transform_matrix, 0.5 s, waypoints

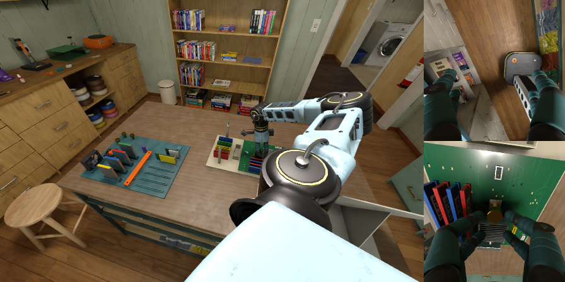R 209 -657 75, -20 -10 -97, 43 -90 0, 30, tips 18 -23 131, 19 23 131, -19 22 131, -19 -22 131. L 300 357 231, 0 0 -100, 0 -100 0, 112, tips 19 66 131, 19 -66 131, -19 -66 131, -19 66 131. Base. Head -55 44. Camera 98 -68 661, 41 -59 -70, -82 -57 0
right matrix: 0.881 0.428 -0.203 0.209 0.417 -0.904 -0.096 -0.657 -0.224 0.000 -0.974 0.075; gripper: 0.030; thumb: 0.018 -0.023 0.131; index: 0.019 0.023 0.131; middle: -0.019 0.022 0.131; ring: -0.019 -0.022 0.131
left matrix: 1.000 0.000 0.003 0.300 0.000 -1.000 0.002 0.357 0.003 -0.002 -1.000 0.231; gripper: 0.112; thumb: 0.019 0.066 0.131; index: 0.019 -0.066 0.131; middle: -0.019 -0.066 0.131; ring: -0.019 0.066 0.131
base: 0.000 0.000 0.000
head: -0.958 0.769

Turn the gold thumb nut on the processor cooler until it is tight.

right matrix: 0.885 0.418 -0.206 0.209 0.407 -0.908 -0.096 -0.656 -0.227 0.001 -0.974 0.075; gripper: 0.024; thumb: 0.018 -0.018 0.131; index: 0.019 0.021 0.131; middle: -0.019 0.014 0.131; ring: -0.019 -0.014 0.131
left matrix: 1.000 0.000 0.002 0.300 0.000 -1.000 0.001 0.357 0.002 -0.001 -1.000 0.231
